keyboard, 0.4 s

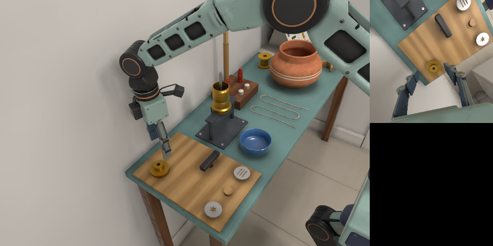R -139 604 581, 1 100 0, 49 0 -87, 78. Base. Camera 724, -7 67 74, 99 11 0

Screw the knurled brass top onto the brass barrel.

> a14 f44 s12 q6
